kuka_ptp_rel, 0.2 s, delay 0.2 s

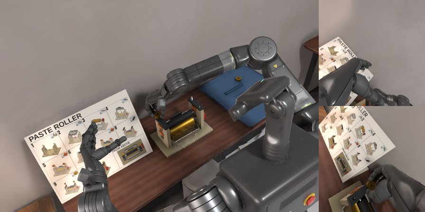R joints 127 4 -106 85 93 -55 54, 505 127 166, -1 0 -100, 85 53 -1, 23, tips 14 28 124, 22 65 125, 4 66 125, -13 60 122, -28 62 110. L joints 37 37 54 129 86 -92 87, 355 366 360, 47 -88 7, -88 -47 -3, 96, tips 15 12 123, 21 -106 124, 4 -106 125, -13 -107 122, -28 -104 102. Torso joints 226. Base. Camera -253 456 1002, 66 -30 -69, -51 -85 -11

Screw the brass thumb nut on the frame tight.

R: PTP_REL {A1 -5.09, A2 -3.60, A3 5.77, A4 -5.46, A5 -5.00, A6 -14.37, A7 11.13}
R: GRIP(8.0)
R: SET_thumb({thumb_x -2.1, thumb_y -5.1, thumb_z 1.1})
R: SET_index({index_x -0.2, index_y 5.2, index_z 1.2})
R: SET_middle({middle_x -0.2, middle_y 2.0, middle_z 0.2})
L: PTP_REL {A1 -0.10, A2 -0.14, A3 0.00, A4 0.14, A5 -0.05, A6 -0.01, A7 -0.03}
